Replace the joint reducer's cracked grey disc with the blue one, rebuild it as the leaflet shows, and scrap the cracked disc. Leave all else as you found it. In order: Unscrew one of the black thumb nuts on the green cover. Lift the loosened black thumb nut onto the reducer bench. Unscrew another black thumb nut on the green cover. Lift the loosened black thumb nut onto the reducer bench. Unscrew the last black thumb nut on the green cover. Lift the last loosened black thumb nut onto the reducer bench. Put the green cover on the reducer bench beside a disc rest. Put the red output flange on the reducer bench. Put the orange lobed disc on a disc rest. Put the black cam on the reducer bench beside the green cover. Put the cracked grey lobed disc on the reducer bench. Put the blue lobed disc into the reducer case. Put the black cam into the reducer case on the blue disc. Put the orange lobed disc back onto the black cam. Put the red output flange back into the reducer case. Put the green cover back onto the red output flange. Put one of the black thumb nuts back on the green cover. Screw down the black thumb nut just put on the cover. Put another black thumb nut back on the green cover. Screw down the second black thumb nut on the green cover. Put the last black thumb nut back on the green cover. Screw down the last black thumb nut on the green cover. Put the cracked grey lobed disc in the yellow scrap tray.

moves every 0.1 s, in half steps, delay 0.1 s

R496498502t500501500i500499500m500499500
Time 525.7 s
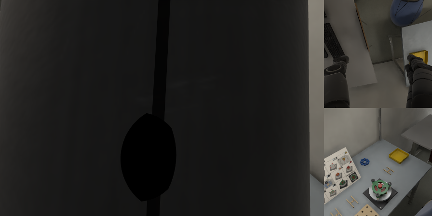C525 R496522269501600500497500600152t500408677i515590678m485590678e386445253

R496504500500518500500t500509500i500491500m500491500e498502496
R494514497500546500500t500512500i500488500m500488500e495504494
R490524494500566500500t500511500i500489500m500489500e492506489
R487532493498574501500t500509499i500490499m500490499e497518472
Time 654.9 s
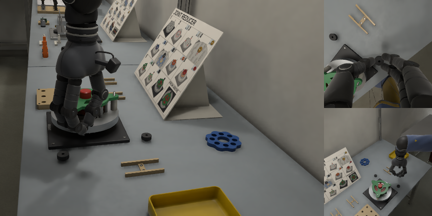C525 R462587411500600501435500424015t500481676i515519678m485518678e377478343

R509546475499574498500e504504500
R507544478499570498500e513526486
R507546483499552498500
R503546489500528500500
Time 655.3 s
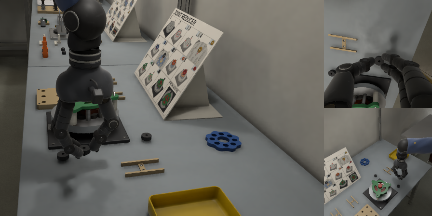C525 R464598406500600501405500470015t500481676i515519678m485518678e379482341

R500534496499512498500
R497520499499504498500
R496508502
R496502502
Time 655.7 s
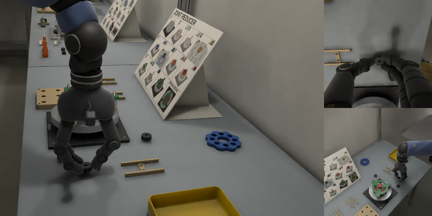C525 R465605405500600501402501479015t500481676i515519678m485518678e382485340

R498500501
Rt500509497
Rt500504499i500496499m500497499
Rt500499500i500501500m500501500
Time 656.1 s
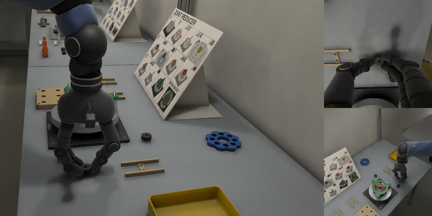C525 R465606405500600501402501478015t500481676i515519678m485518678e382485340

Rt500498500i500502500m500502500
Rt500497500i500503500m500503500
Rt500497500i500504500m500504500
Rt500492500i500509500m500509500
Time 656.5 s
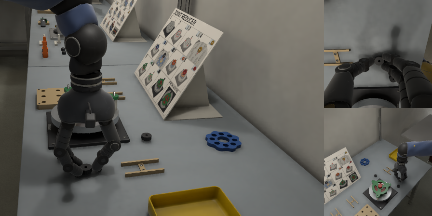C525 R465606405501600501402501478021t500478677i515521678m485521678e382485340

Ri500506500m500507500
hold
hold
hold
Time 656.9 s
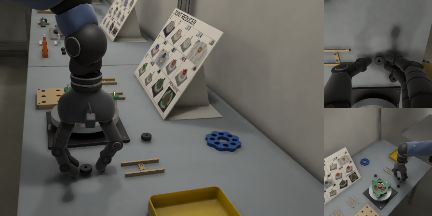C525 R465606405501600501402501478035t500471677i515528678m485528678e382485340

hold
R497484499
R496468502500502500500
R493446513500510500500
R491428525500520500500
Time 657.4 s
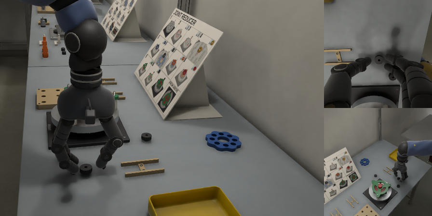C525 R465601405501600501402501480035t500470677i515528678m485528678e379482341

R488416538500530500500
R487414549500536500500
R483420563501538502500
R480432574501540502500
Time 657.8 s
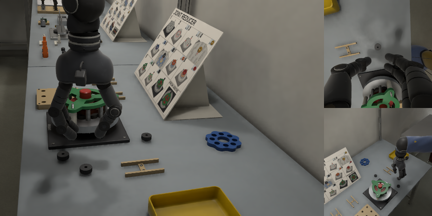C525 R462583415501600501400501503035t500470677i515528678m485528678e378475346

R477452586501542502500
R475470594501544502500e535482536
R475482599501542502500
R474486597501540502500
